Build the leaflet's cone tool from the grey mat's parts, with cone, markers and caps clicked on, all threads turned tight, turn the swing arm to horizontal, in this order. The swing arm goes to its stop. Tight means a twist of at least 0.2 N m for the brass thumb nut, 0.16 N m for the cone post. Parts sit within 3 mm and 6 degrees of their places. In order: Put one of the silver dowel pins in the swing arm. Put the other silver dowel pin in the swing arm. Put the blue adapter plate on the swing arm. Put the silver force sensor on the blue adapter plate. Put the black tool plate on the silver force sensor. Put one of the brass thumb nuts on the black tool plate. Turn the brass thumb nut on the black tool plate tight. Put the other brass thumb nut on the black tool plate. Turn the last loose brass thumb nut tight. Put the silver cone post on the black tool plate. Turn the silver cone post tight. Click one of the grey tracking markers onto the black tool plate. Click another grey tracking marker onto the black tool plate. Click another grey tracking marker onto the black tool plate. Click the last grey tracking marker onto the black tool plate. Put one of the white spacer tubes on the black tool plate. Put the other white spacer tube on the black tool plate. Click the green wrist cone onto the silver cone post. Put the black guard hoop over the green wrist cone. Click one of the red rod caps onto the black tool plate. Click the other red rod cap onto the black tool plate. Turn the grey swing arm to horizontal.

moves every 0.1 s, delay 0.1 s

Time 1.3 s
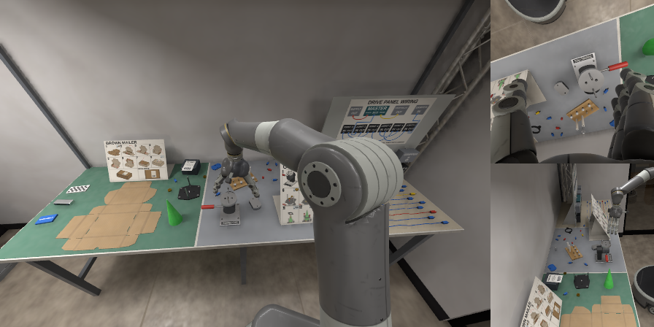C538 R489633377500600500404500529152t500408676i530590678m500590678r470590678e533537293

hold
Ri500503499r500503499
Ri500513494r500513494
Ri500520490r500520490
Ri500528482r500528482
Ri500522485r500522485
Ri500515489r500515489
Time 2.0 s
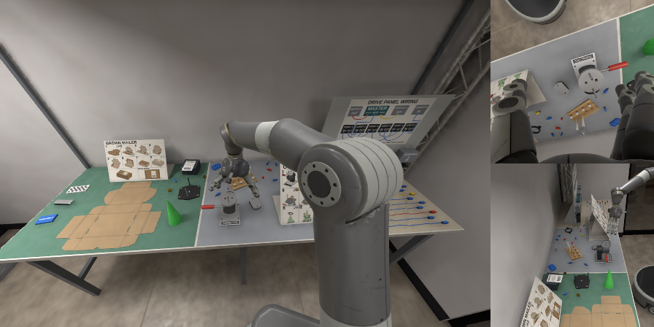C538 R489633377500600500404500529152t500407676i530614666m500590678r470614666e533537293

Ri500507494r500507494
hold
Rt500501500m500499500
R502499499t500509500m500491500
R506498497500501500500t500512500m500488500
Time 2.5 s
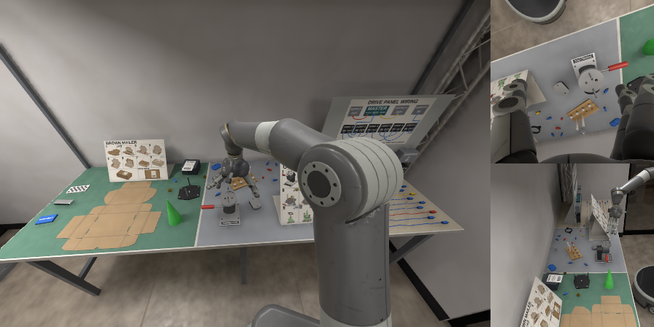C538 R489633377500600500404500529152t500408676i530621661m500589678r470621661e533537293

R510499495500503500500t500511500m500489500
R514503494500504500500t500509499m500490499
R518509493500504500500t500508499m500489499
R521513491500505500500t500507500m500489500
R524514489500505500500t500506500m500488500
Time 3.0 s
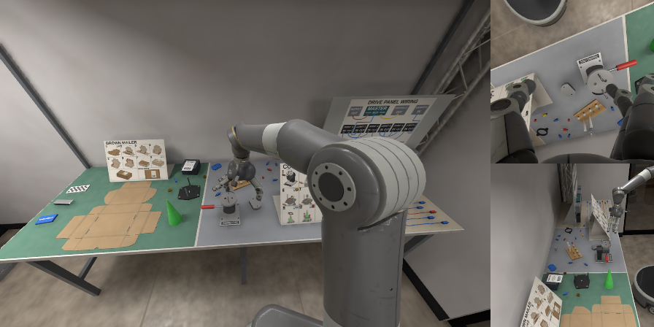C538 R497636374500600500406500535123t500424676i530620661m500570678r470620661e535535289

R527514488500506500500t500507500m500488500
R527514488500507500500t500508500m500488500
R528514488500507500500t500508500m500488500
R528514487500506500500t500509500m500488500
R528514487500506500500t500509500m500488500
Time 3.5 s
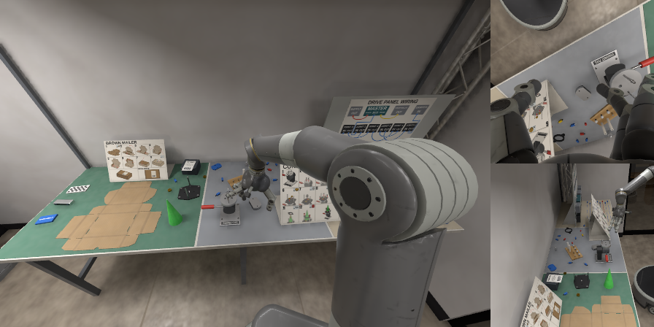C538 R511644367500600500411500546096t500433676i530620661m500553678r470620661e539532283

R528513488500507500500t500509500m500488500
R528513488499507499500t500510499m500488500
R528513487499506500500t500510500m500488500
R528513487500506500500t500510500m500488500
R529513487500507500500t500511500m500488500
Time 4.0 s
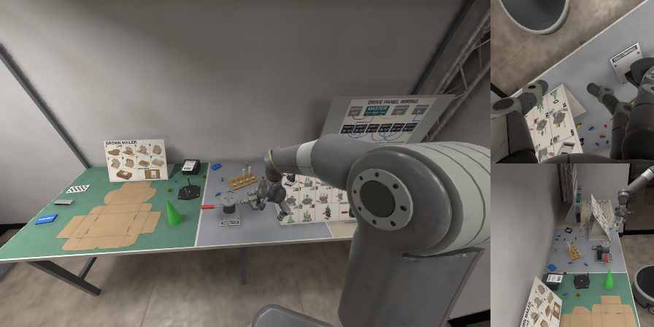C538 R525651361500600500417500556068t500445676i530620661m500537678r470620661e543530279

R528513488500507500500t500512500m500488500
R528513488500506499500t500512500m500495500
R528513487500506499500t500512500m500495500
R528513487500507500500t500512500m500498500
R528513488500507500500t500513500
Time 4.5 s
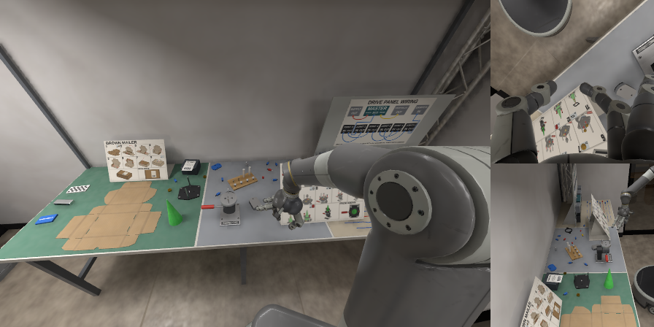C538 R542659353500600500426500567038t500462676i530620661m500523678r470620661e546529276

R528513488500506500500t500512500
R528512487500506500500t500506498i500503497m500489496r500503497
R528511487500507499500t500504500i500504496m500499500r500504496
R529511488500507499500t500506498i500504497m500493498r500504497
R528511488500507500500t500511497i500501499m500488496r500501499
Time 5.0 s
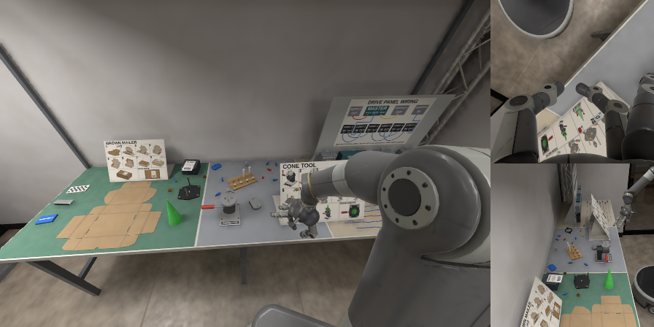C538 R558666346500600500435500576020t500474675i530620662m500517677r470620662e549528275

R528509487500507500500t500501500i500505496m500504501r500505496
R526508488500506500500
R522509490500505499500t500496502
R516510493499503499500
R509510496500502500500
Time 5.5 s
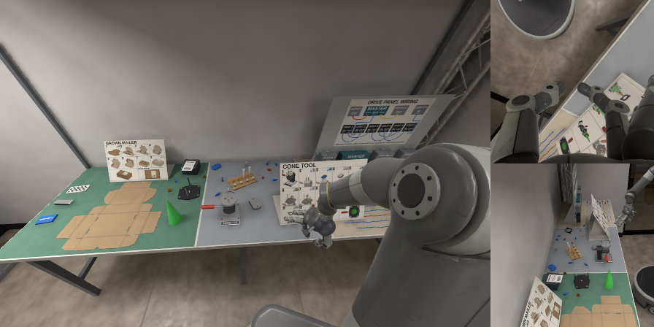C538 R572671340500600500444500583020t500477675i530624657m500520678r470624657e553529275

R504508498
hold
R500500500
hold
hold
R500497500
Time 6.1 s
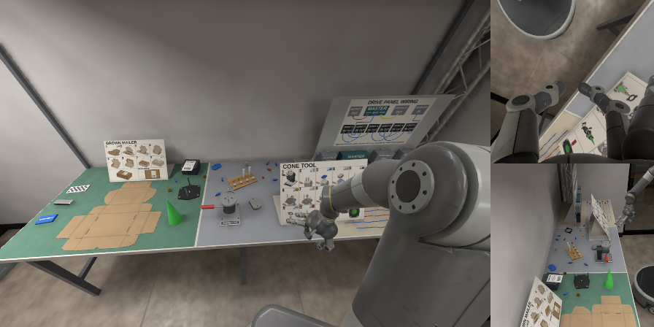C538 R573674339500600500445500584021t500476676i530624657m500521678r470624657e554530277

R500490500e499491501
R500482500e499482502
R500478500e500478501
R500479500e500479501
R500483500e501481503
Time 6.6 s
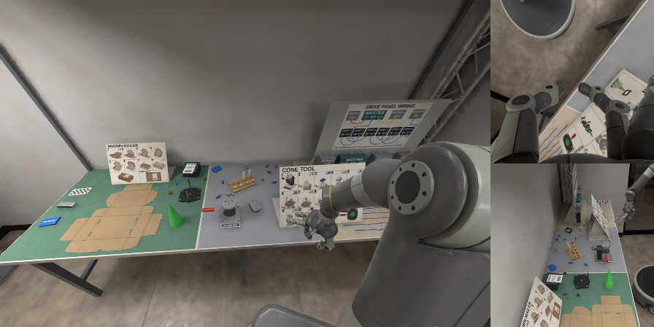C538 R573673339500600500445500584022t500476676i530624657m500521678r470624657e554531277

R500490500e501489503
hold
hold
hold
hold
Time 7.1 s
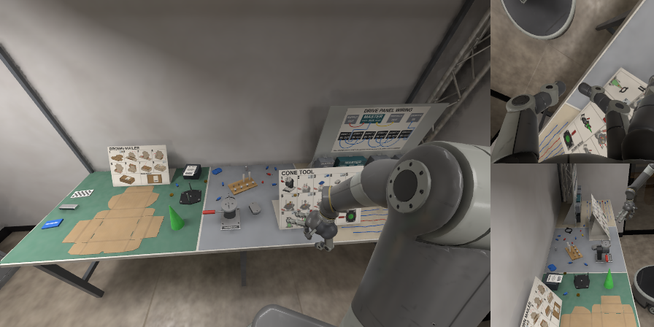C538 R573674339500600500445500584022t500476676i530624657m500521678r470624657e554530278

hold
B500500502
B500500506
B500500513
B500500520
B500500527
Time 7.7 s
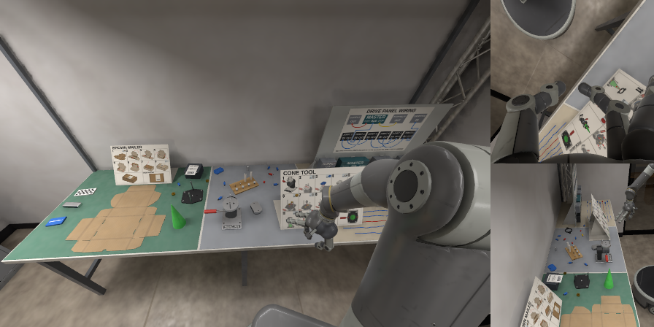C538 R573674339500600500445500584022t500476676i530624657m500521678r470624657e554530277

B500500533
B500500539
R499500500 B500500544
B500500550
B500500555
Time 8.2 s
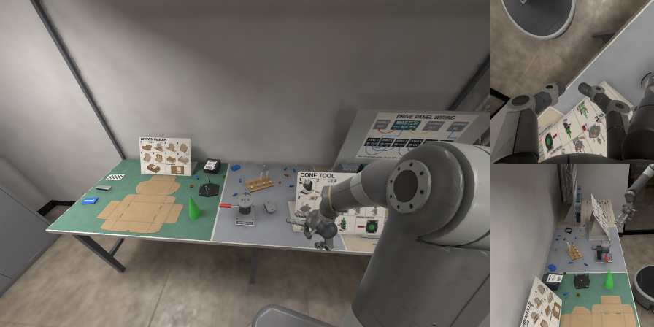C538 R573674339500600500445500584022t500476676i530624657m500521678r470624657e554530277

B500500559
B500500564
B500500568
B500500572
B500500575
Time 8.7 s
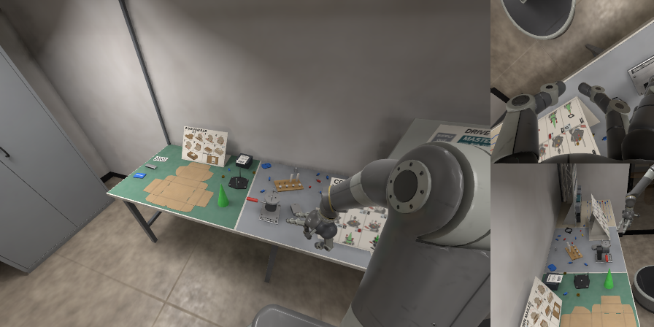C538 R573674339500600500445500584022t500476676i530624657m500521678r470624657e554530277

B500500577
R499500500 B500500579
B500500581
B500500583
B500500583
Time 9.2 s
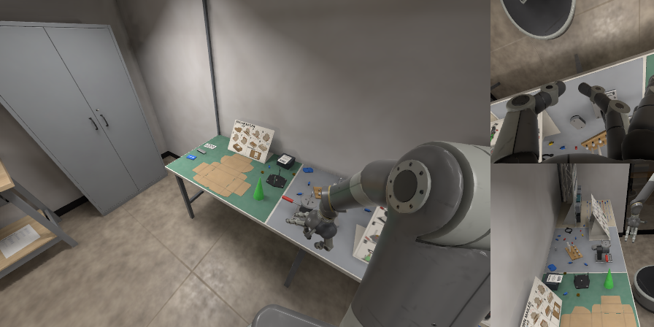C538 R573674339500600500445500584022t500476676i530624657m500521678r470624657e554530277

B500500583
B500500583
B500500582
B500500581
B500500579
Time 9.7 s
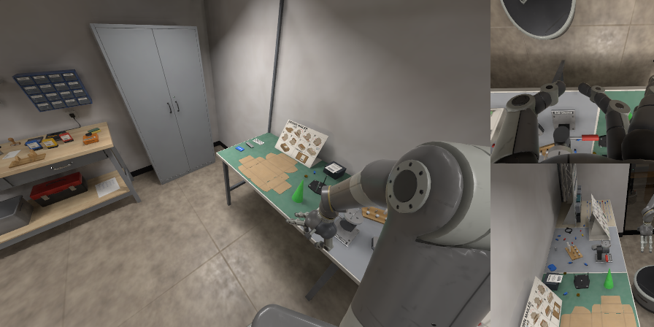C538 R573674339500600500445500584022t500476676i530624657m500521678r470624657e554530278

B500500576
B500500572
B500500569
B500500566
B500500562
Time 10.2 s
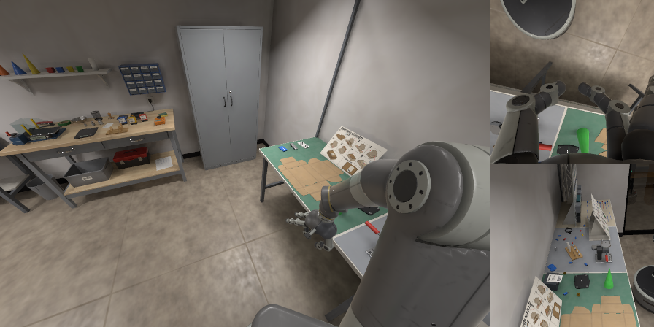C538 R573674339500600500445500584022t500476676i530624657m500521678r470624657e554530278

R501500500 B500500556
B500500551
B500500546
B500500541
B500500535
